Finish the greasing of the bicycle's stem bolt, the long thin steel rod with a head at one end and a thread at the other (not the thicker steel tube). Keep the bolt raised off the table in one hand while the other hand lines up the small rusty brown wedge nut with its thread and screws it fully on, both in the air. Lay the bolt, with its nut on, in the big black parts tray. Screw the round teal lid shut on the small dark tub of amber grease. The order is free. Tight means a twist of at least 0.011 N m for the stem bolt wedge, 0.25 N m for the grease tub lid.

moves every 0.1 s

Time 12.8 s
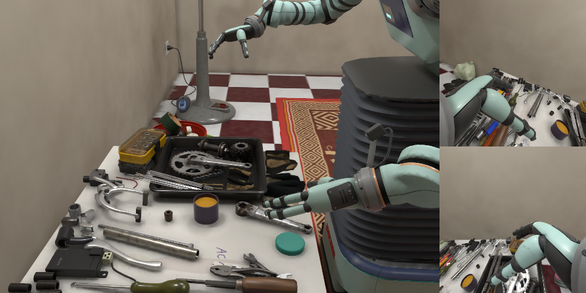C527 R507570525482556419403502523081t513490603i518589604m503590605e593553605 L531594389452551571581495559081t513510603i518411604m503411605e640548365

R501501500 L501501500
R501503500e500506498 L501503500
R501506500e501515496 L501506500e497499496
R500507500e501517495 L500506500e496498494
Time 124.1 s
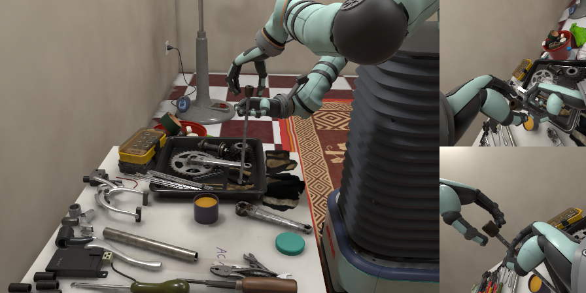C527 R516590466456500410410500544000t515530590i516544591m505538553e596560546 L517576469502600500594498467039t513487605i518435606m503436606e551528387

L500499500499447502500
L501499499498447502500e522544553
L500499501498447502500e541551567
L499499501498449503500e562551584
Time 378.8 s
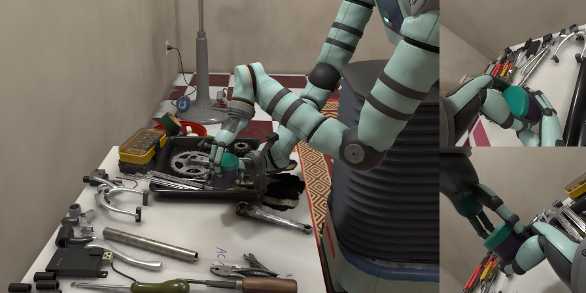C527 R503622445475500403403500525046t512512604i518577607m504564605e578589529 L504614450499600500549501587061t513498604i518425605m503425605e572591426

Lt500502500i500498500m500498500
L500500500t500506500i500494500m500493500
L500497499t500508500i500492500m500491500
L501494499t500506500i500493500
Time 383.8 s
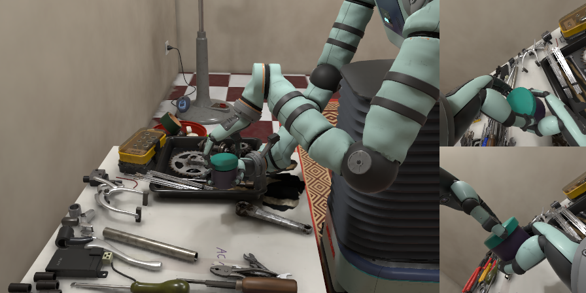C527 R503622446473499404404500527049t513511604i517584606m503562605e579589528 L504611450504600503593495537059t521497605i515425605m501427605e565584397

L501500501500501500500
L501500501500495500500
L501500501500488501500e504507516
L501500501500485501500t484476496i503518499m504508499
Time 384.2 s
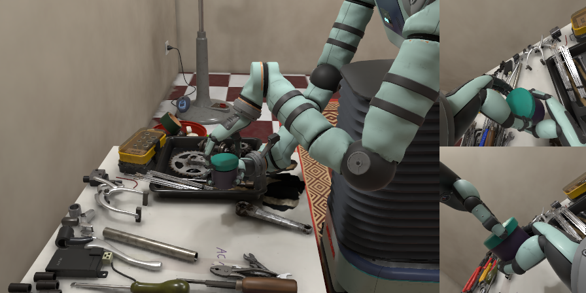C527 R503622445473499404404500527049t513511604i517583606m504562605e579589528 L504611450503600504586495550060t515497605i517425605m502426605e566586401

L500500501500484500500
L501499500500485500500
L501498500499488501500t492477497i501516499
L501497500499491501500t496477498m500510499
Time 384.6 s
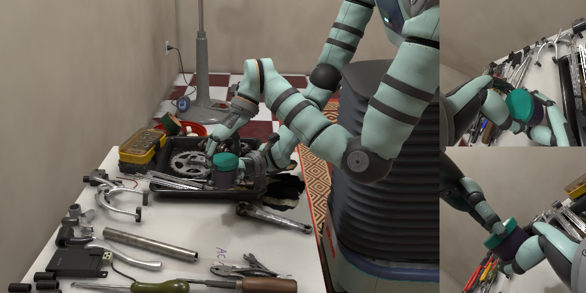C527 R503622445474500403403500526049t513510604i517583606m504561605e578589529 L504610450502600504573495568060t506497604i520425605m505424605e570590413

Rt502524496m500493498 L501497500500494500500
L501496499t501478499
L501494500t502478499i498515500
L501493500t504478499
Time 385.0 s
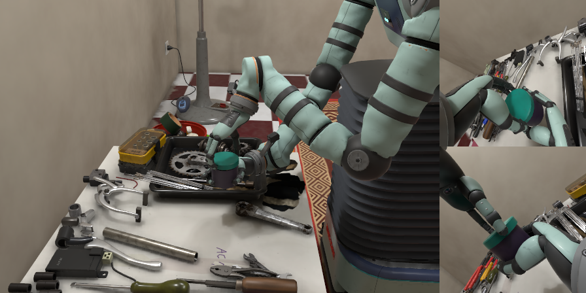C527 R503621445475500403403500525049t514510604i518582606m504561605e578589529 L504609450503600505571495570060t507496604i521425605m505424605e571591416

L501493500
L501494499t504478499i498517499m499511499
hold
hold
Lt504478499
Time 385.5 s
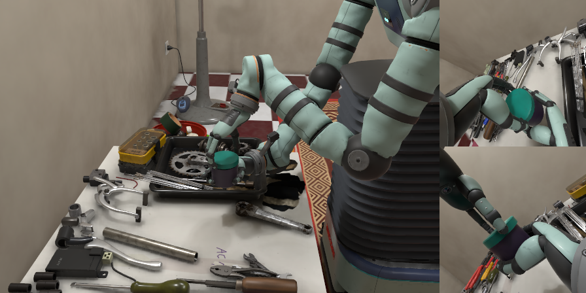C527 R503621445476500403403499524049t515510604i518582606m504561606e578589529 L504609450503600505571495570060t509496604i520424606m505424606e571591416

Rt499524497i499489502 L500495500499498501500
L501497500499493501500t505478499i497517499e500500511
L501498500500488500500t506478498m499511498
L501500500500485500500
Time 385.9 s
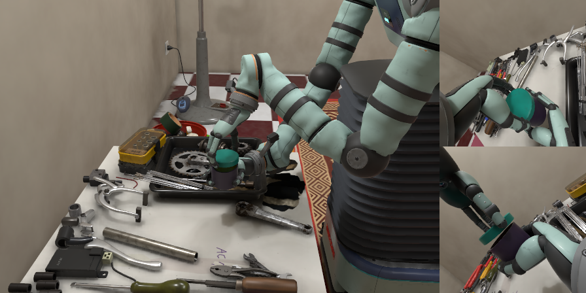C527 R503622445476500403403500524049t512511604i518582606m503561606e578589529 L504608450502600504565495576060t512498605i519425605m504425605e572591421

L501502500500484500500
L500501500500484500500t502476498m500508499
Rt504524496 L501501500499485500500
L501501500499491501500
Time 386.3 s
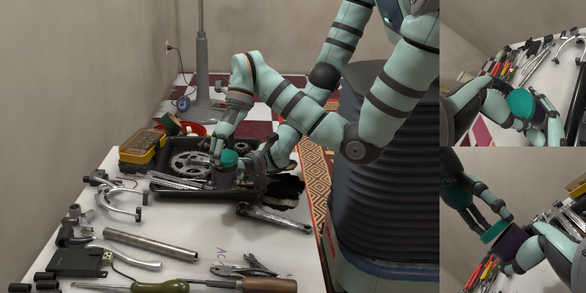C527 R503622445476500403403500524049t511511604i518582606m503561606e577589529 L504609450502600505545495589060t514498605i518425605m504426605e574591432

hold
hold
L501500500500500500500
hold
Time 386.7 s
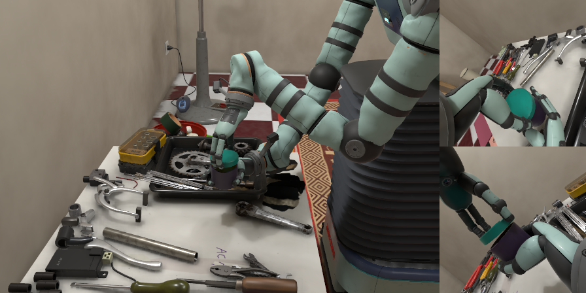C527 R503622445476500403403500524048t512511604i517583606m503562606e577589529 L504609450501600505543495590060t514498605i518425605m504426605e574591433

L501500500500501500500t500476498
L500500500500504500500
L500499500500508501500
R500499500499500500500 L501497500501512501500
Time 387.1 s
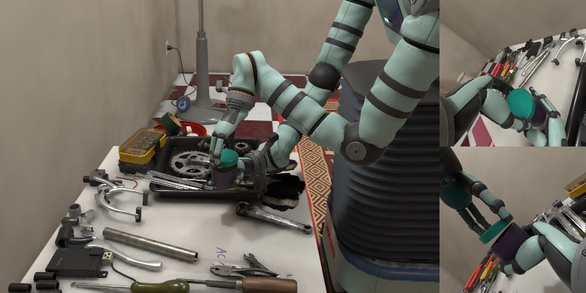C527 R503622445476499403403500524048t512511604i517583606m503562606e577589529 L504608450500600505551496586060t514498605i518425605m504426605e574591430

R500498500498500500500 L501497500501515501500
R501497500498500500500 L501497499501517501500
R501496500497500500500 L501497499501517501500
R500495500495500500500 L501497500501516501500e491497471
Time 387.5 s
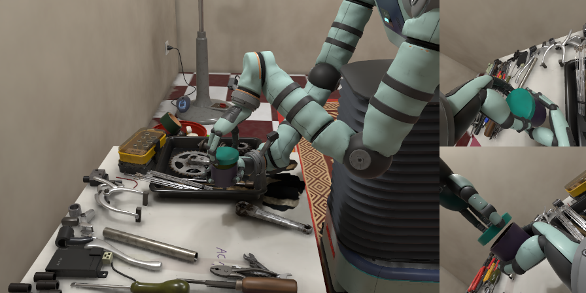C527 R503620445475495403403502524048t512511604i517583606m503562606e577589529 L504606450500600506571496571060t514498605i518425605m504426605e573591419

R500495500495500500500 L501497500501516501500
R501496500496500500500 L501497500501516501500
R501496500497500500500t503523497i498489502 L501497500501513501500
R501497500498500500500 L500498499501509501500
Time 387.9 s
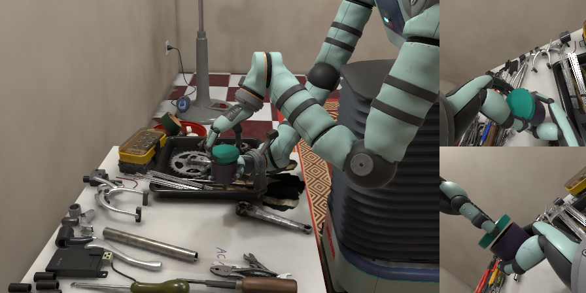C527 R503618445475490404403503524049t513511604i517583606m503562606e577589529 L504605449500600507584497554060t514498605i518425605m504426605e569589407

L500499500500506500500
R500500500
L501500500
hold
hold
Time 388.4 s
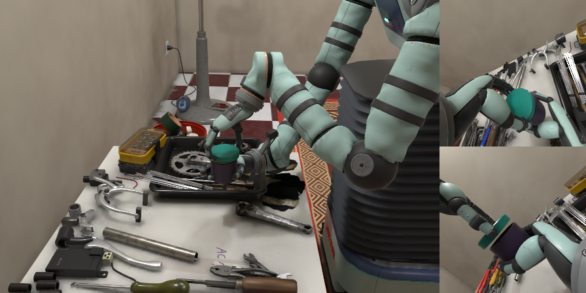C527 R503618445475489404403504524049t513511604i516583606m503562606e577589529 L504605449500600506586497551060t514498605i518425605m504426605e569588405

L499502501500500498500
L497503501499500496500
L498504501
L500503500t499476498i500516499
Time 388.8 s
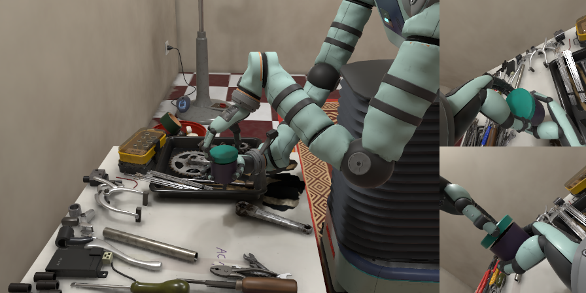C527 R503618445475489404403504524049t513511604i516583606m503562606e577589529 L503606450504600506586494551060t514498605i518425605m504426605e568588406

hold
R501500500
hold
hold
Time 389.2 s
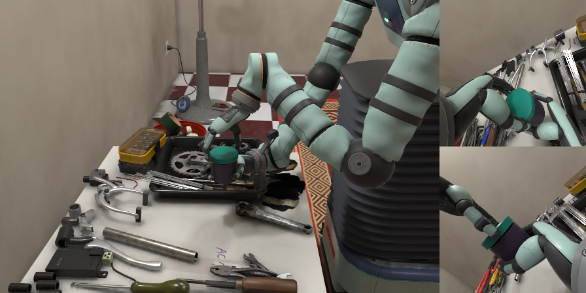C527 R503618445475489404403504524049t513511604i516583606m503562606e577589529 L503606450504600506586494551060t512498604i519425605m504426605e568588406

L500502501t502476498
L500502501499500499500e496498500
hold
hold
